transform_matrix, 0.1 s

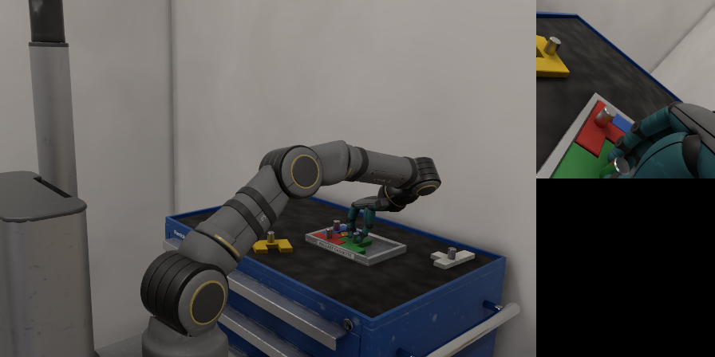R 565 94 35, -10 19 -98, 15 97 18, 8, tips 12 27 104, 20 48 105, 5 49 105. Base. Camera -323 -623 437, 64 73 -24, 76 -65 3
matrix: -0.983 0.149 -0.102 0.565 0.127 0.973 0.195 0.094 0.128 0.178 -0.976 0.035; gripper: 0.008; thumb: 0.012 0.027 0.104; index: 0.020 0.048 0.105; middle: 0.005 0.049 0.105
base: 0.000 0.000 0.000

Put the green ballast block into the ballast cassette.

matrix: -0.983 0.149 -0.102 0.565 0.127 0.973 0.194 0.094 0.129 0.178 -0.976 0.036; gripper: 0.013; thumb: 0.012 0.025 0.105; index: 0.020 0.051 0.105; middle: 0.005 0.051 0.105
